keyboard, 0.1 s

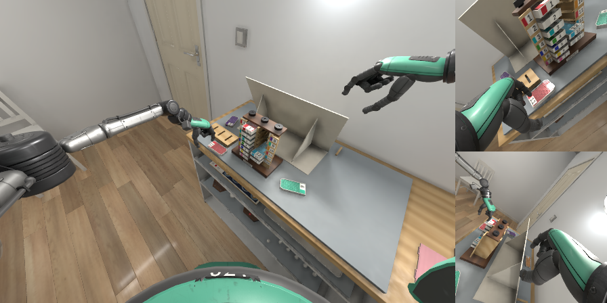R 345 203 374, -21 94 28, -60 -35 72, 35, tips 15 12 124, 15 81 125, 7 44 74, -10 40 66, -21 39 60. L -99 471 491, 5 100 -6, -82 1 -58, 37, tips 15 -11 125, 15 -82 126, 6 -43 74, -10 -40 66, -21 -39 60. Base. Head 0 45. Camera 544, 0 74 68, 100 0 0

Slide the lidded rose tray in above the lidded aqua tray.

L> d7 w8 k2 q3 l1
